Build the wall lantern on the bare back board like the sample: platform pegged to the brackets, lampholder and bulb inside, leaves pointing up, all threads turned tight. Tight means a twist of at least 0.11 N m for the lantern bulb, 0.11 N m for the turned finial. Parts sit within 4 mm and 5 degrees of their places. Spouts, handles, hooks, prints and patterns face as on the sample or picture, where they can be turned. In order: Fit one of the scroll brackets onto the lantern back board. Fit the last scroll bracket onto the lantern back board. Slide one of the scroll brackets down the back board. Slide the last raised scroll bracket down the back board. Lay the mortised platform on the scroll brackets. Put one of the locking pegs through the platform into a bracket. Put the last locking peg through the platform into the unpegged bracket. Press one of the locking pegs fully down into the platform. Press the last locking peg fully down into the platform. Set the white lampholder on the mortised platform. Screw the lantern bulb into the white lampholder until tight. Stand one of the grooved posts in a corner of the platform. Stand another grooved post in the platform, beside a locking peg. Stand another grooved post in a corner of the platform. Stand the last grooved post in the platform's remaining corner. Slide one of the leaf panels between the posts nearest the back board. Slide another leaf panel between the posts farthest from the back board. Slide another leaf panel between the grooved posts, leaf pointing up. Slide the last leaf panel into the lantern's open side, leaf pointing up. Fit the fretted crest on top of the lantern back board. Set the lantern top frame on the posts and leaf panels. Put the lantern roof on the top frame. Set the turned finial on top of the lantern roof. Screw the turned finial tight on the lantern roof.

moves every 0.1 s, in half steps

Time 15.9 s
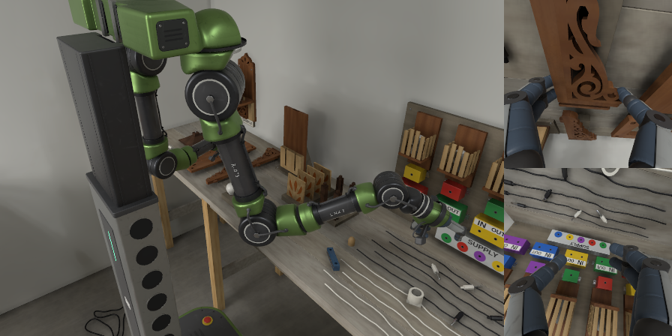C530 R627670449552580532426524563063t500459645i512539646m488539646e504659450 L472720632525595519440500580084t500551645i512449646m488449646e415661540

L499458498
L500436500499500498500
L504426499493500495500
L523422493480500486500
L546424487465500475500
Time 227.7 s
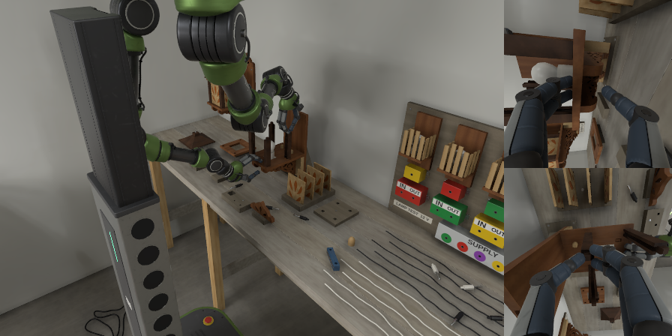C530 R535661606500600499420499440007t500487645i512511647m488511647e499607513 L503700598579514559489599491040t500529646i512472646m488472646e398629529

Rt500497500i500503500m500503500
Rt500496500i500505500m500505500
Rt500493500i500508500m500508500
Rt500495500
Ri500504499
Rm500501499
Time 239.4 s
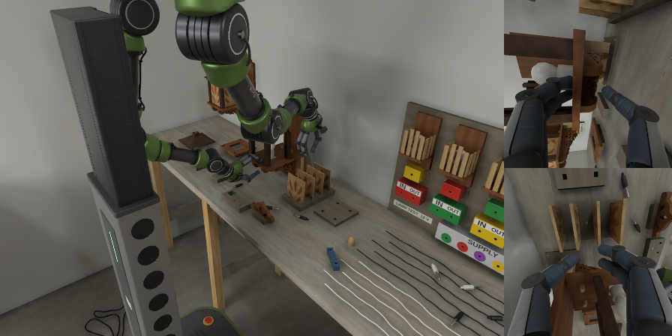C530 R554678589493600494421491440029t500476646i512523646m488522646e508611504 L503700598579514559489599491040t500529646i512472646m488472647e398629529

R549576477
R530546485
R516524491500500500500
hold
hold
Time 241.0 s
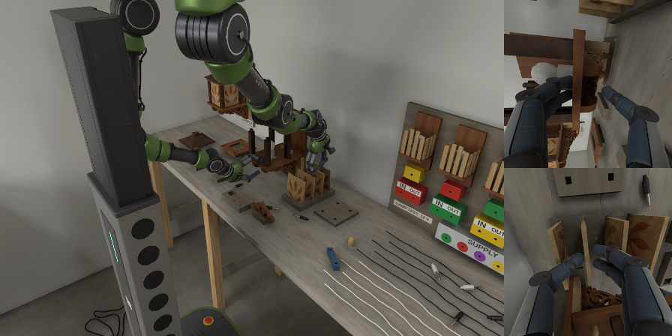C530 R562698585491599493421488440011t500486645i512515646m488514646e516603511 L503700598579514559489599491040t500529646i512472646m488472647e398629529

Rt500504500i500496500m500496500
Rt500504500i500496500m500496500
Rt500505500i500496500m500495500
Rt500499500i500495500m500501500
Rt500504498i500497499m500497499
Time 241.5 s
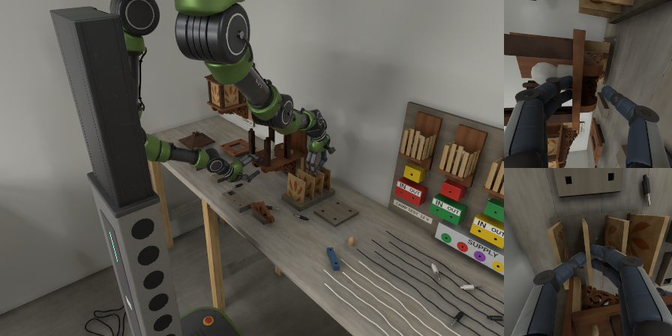C530 R562698585491599493421489440004t500489646i512510647m488511647e516603511 L503700598579514559489599491040t500529646i512472646m488472647e398629529

Rt500512494i500492496m500491496
Rt500520489i500487493m500485493
R500498500t500520489i500486493m500484493 L495514497
R500486500i500485493m500484493 L493502495
R500470500 L492488494
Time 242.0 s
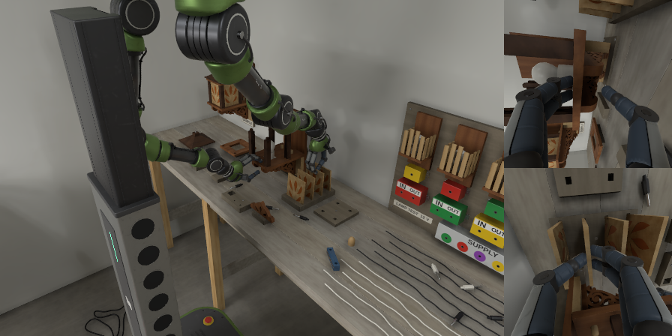C530 R562697585491599493421488440000t500492644i512509646m488509646e516603511 L503700598579515559488599491038t500529646i512473646m488473646e397629529

R498452501 L485482489
R497432503 L472482479
R489406512502500499500 L454486465501504504500i500510497m500510497
R481382524 L440490454504508505500i500506498m500506498
R472362538503502497500 L437492448513520512500i500502499m500502499
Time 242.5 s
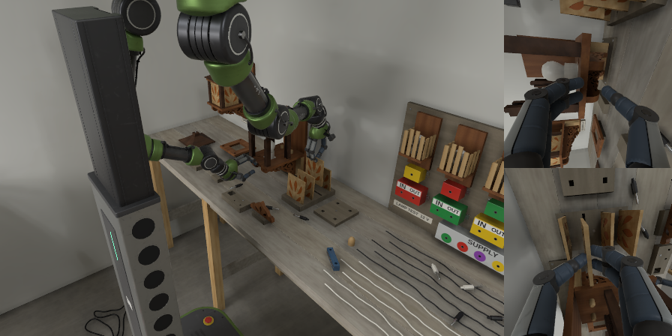C530 R561682588492599493421489440000t500492644i512509646m488509646e512609506 L496697593580517557485599492025t500529646i512486643m488486643e391627525

R467352547 L446490449521532519500i500491502m500491502
R463350555 L460488450531544526500i500487503m500487503
R461350559500500497500 L471488451537554531500i500488503m500488503
R457352563 L484490453541560536500
R450354564500502497500 L489494457542562537500i500496501m500496501
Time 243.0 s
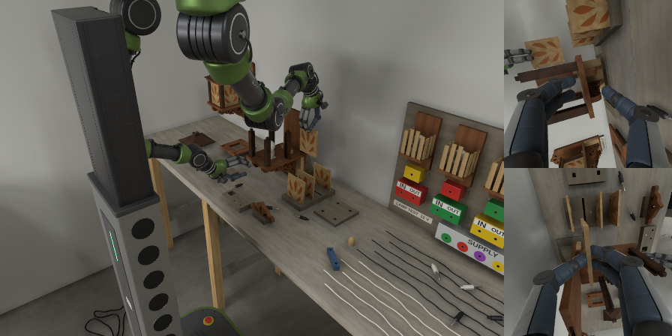C530 R554654599494600494420491441000t500492644i512509646m488509646e510605511 L490695584591523535469593519038t500529646i512473647m488473647e384623517

R439358568 L492496460544564539500i500498500m500498500
R427366568502502499500 L493498464544566539500
R408380568 L490502467542570540500
R394400564502500499500 L488502471544570542500
R390432552 L485506473544572542500
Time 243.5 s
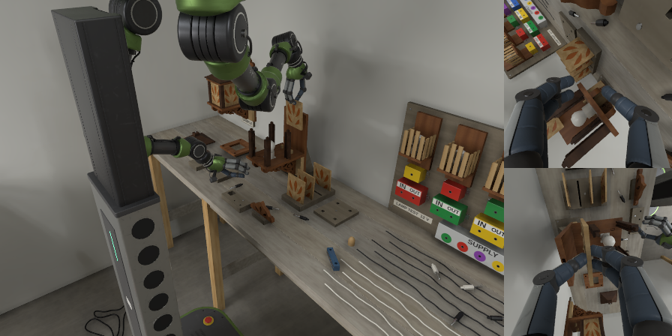C530 R539631613495600495419493441000t500492644i512509646m488509646e505595523 L488696577591542503464573559040t500529646i512472646m488472647e385622513

R399464539500500497500 L483506477544572542500
R424500523t500517491m500484492 L479508481544574542500
R454520511 L476510484542574543500
R480524501 L473510487542574543500
R492516497 L470510489539574543500
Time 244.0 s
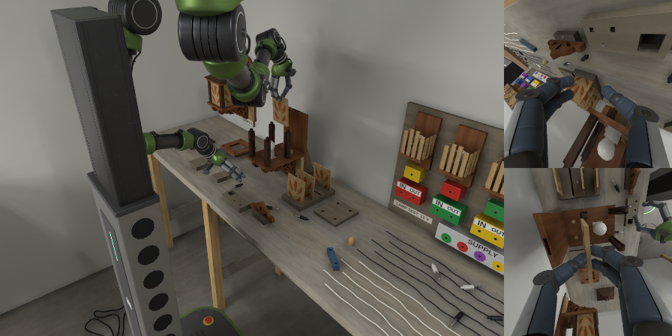C530 R527631617496600495419494441000t500492644i512509646m488509646e498593526 L484698573570568479484544588040t500529646i512472646m488472647e388623513

R497506497501500502500 L467508492539574543500
L464508494539574543500
L461506497539574543500
L459504498538574541500
L456502498537572540500
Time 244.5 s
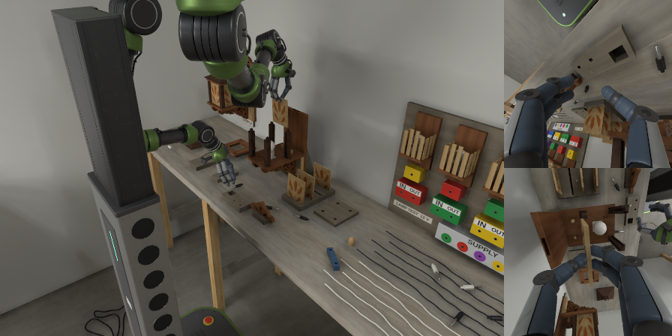C530 R526631617495600495419493441000t500492644i512509646m488509646e498593526 L476700572536589473522521595040t500529646i512472646m488472647e389624516

L457500500535570538500
L463498500529560533500
L470498499522546526500
L480498498514530517500
hold
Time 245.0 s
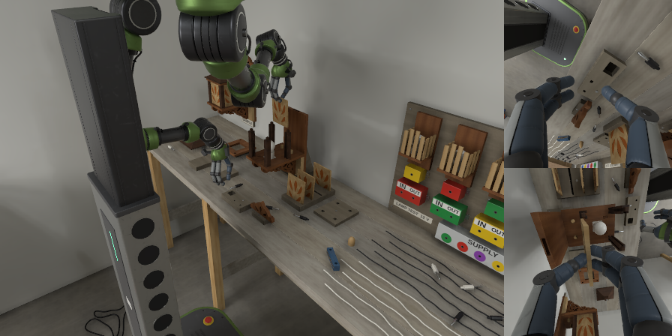C530 R527631617495600495419493441000t500492644i512509646m488509646e498593526 L469700573511597480549512586040t500529646i512472646m488472647e387624519

L495498497503506503500
hold
Ri500484492
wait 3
R499498496
R499496493
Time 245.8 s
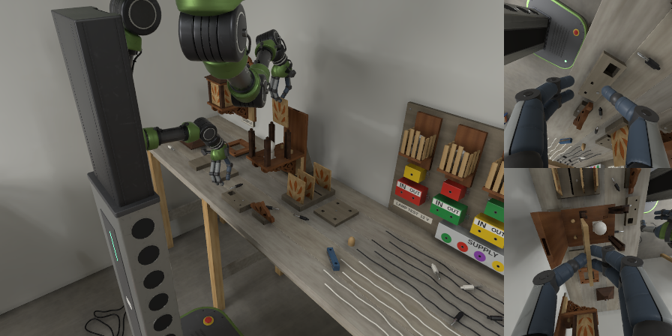C530 R527631617495600495419493441000t500492644i512509646m488509646e498593526 L469700573509598481551512585040t500529646i512472646m488472647e387624519

hold
hold
hold
hold
R500498497497500503500
R500500497497500505500
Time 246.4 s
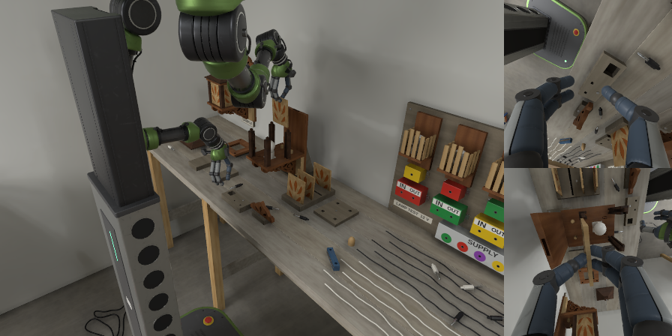C530 R526631617495600495419493441000t500492644i512509646m488509646e498593526 L469700573509598481551512585040t500529646i512472646m488472647e387624519

R502506499495500507500
R500514497
R500520497498498504500
R499522496
R499522496
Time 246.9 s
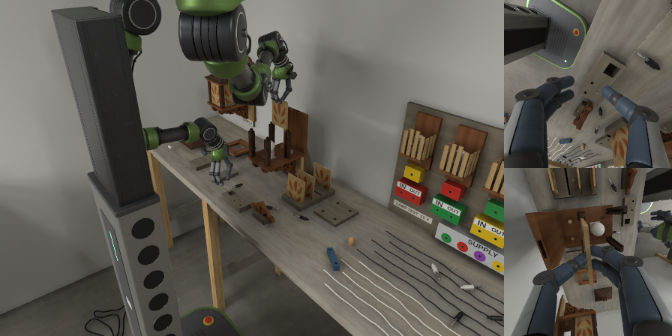C530 R527634617492599493420489441000t500492644i512509646m488509646e499592527 L469700573509598481551512585040t500529646i512472646m488472647e387624519

R499520496
hold
hold
hold
hold
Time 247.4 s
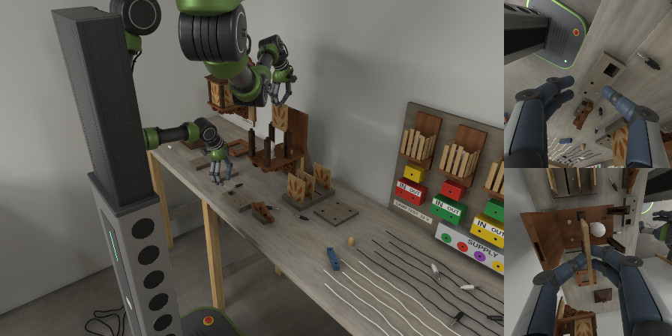C530 R527637617491599493420489441000t500492644i512509646m488509646e499593526 L469700573509598481551512585040t500529646i512472646m488472647e387624519

hold
R500522497
R500546497
R499576496t500517492m500484492
R499592496
R499602496
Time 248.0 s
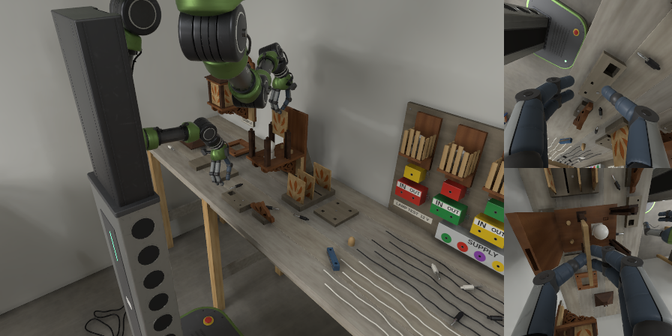C530 R527646617491599493420489441000t500492644i512509646m488509646e499594526 L469700573509598481551512585040t500529646i512472646m488472647e387624519

R499604496
R499592496
R499576496503500500500
R500558497
R500544497
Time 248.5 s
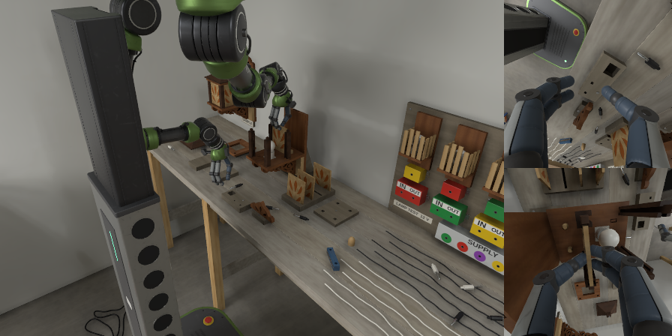C530 R527663617491599493420489441000t500492644i512509646m488509646e499593526 L469700573509598481551512585040t500529646i512472646m488472647e387624519

R500528497
R499514496
hold
hold
hold
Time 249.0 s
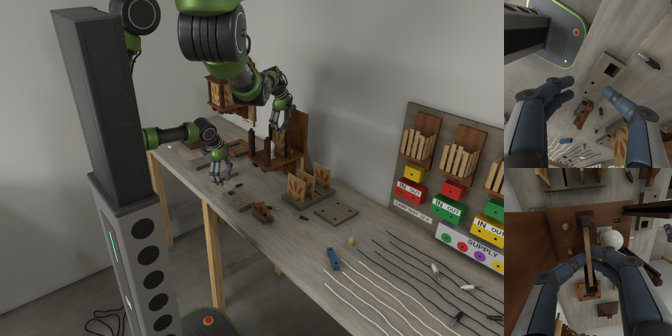C530 R527666617492599494420490441000t500492644i512509646m488509646e499592527 L469700573509598481551512585040t500529646i512472646m488472647e387624519

R499504496t500513494i500488494m500488494
R499500496t500504498i500496498m500496498
Rt500499500i500501500m500501500
Rt500498500i500502500m500502500 L499498498
Rt500497500i500503500m500503500
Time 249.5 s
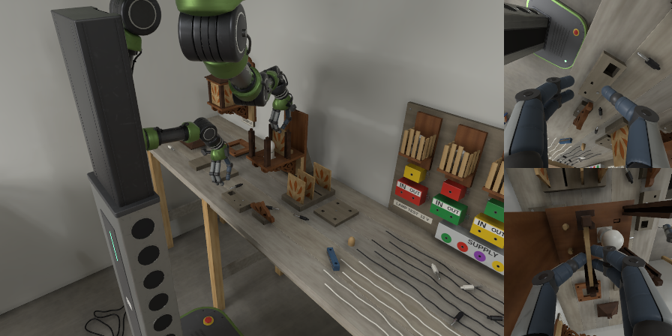C530 R527666617491599494420489441003t500491645i512511646m488511646e499592527 L469700573509598481551512585040t500529646i512472646m488472647e387624519

Rt500496500i500504500m500504500
Rt500496500
Rt500496500i500502500
R499492496t500494500i500504500m500504500 Lt500495500i500504500m500504500
R500474497t500491501i500508501m500508501 Li500505500m500505500
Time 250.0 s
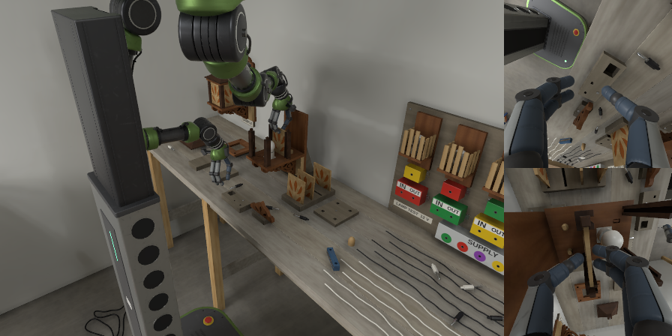C530 R527666617491599493420489441013t500485645i512515646m488515646e499593526 L469700573509598481551512585039t500528646i512472646m488472647e387624518

R499450496t500492501
R502434490 Lt500496499
R507428481 Lt500490497i500507498m500507498
R522436452m500501500 Lt500499500i500501500m500501500
R540450424498500501500
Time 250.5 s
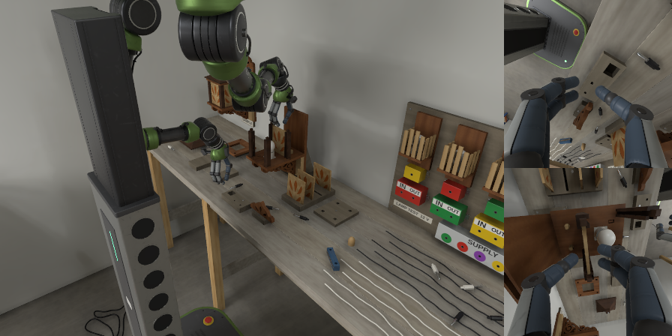C530 R528655615492599494420490441028t500477645i512522647m488522647e499597523 L469700573509598481551512585022t500519644i512480646m488480646e387624518

R557480401 Lt500505501
R568514395 Lt500503501
R570558398498498501500
R567594406
R561620414
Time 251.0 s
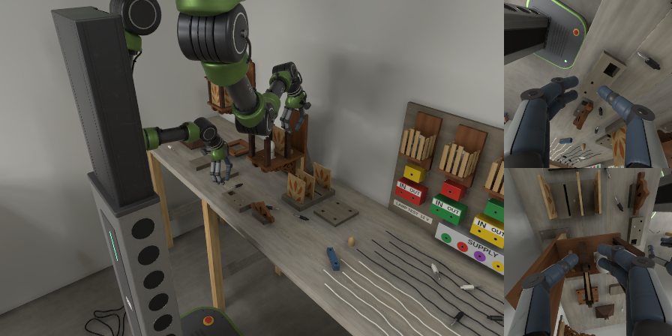C530 R540659597491599493421488440028t500477646i512522647m488522647e503610509 L469700573509598481551512585029t500524646i512478646m488478646e387624518

R555630416
R550630417
R545624417
R537602429
R529578441500500497500
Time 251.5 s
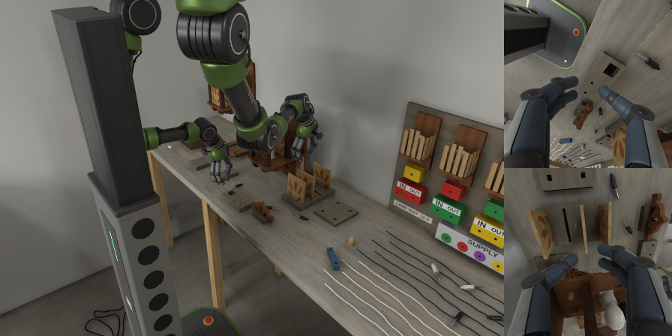C530 R549681583490599493421488440028t500477646i512522647m488522647e504617497 L469700573509598481551512585029t500524646i512478646m488478646e387624518

R517548462
hold
hold
hold
hold
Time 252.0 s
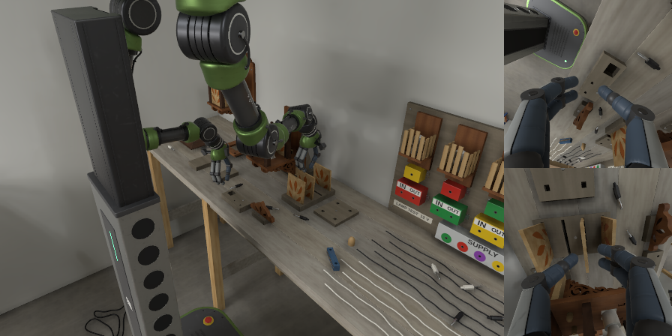C530 R552689577491599493421489440028t500477646i512522647m488522647e504619494 L469700573509598481551512585029t500524646i512478646m488478646e387624518

hold
hold
R499498498
R498498501
hold
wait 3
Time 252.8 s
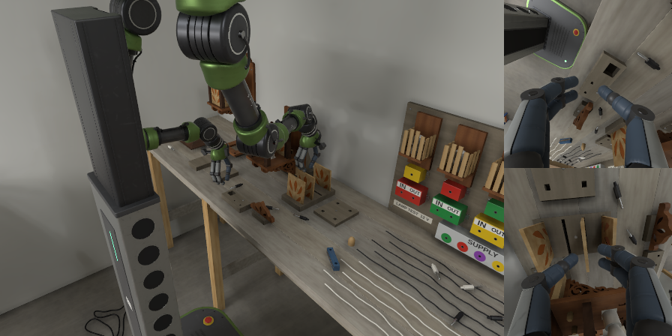C530 R552689578492599493421489440028t500477646i512522647m488522647e504619494 L469700573509598481551512585029t500524646i512478646m488478646e387624518

R500518497t500504500i500495500m500495500
R500536497501500502500t500505500m500494500
R500550497t500505500i500495500
R499550496t500505500i500494500m500494500
R499536496t500505500i500495500m500494500
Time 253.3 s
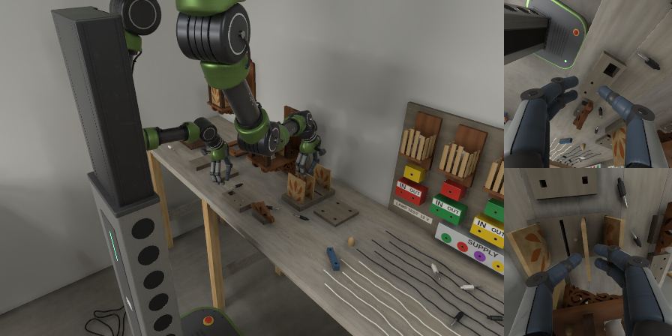C530 R552695578491599493421488440017t500482646i512517647m488517647e505618496 L469700573509598481551512585029t500524646i512478646m488478646e387624518

Rt500505500i500495500m500494500
R499506498t500505500i500494500m500494500
Rt500505500i500494500m500494500
Rt500505500i500494500m500494500
Rt500505500i500494500m500494500
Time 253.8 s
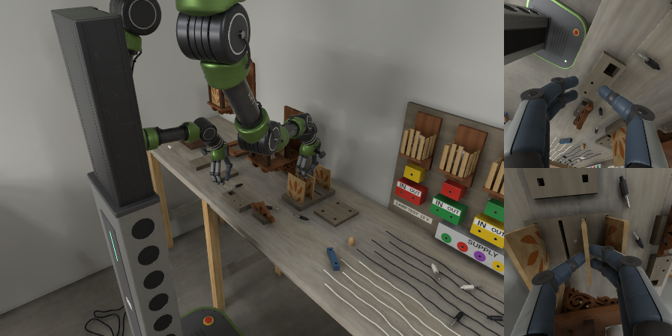C530 R552698577491599493421489440003t500489646i512509647m488509648e505617496 L469700573509598481551512585029t500524646i512478646m488478646e387624518

Rt500504498i500497498m500496498
Rt500512494i500491496m500490495
Rt500519489i500486492m500484491
Rt500521488i500484492m500483491
Rt500520489i500484492
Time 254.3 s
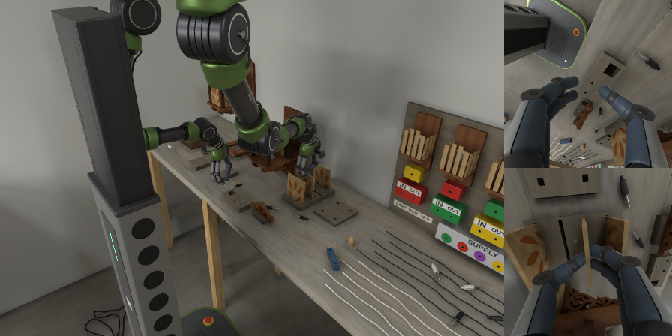C530 R552698577491599493421489440000t500491645i512508646m488508647e505617496 L469700573509598481551512585029t500524646i512478646m488478646e387624518

hold
R499494498m500483492
R499478498
R499456498
R494434500
R489414502502500499500
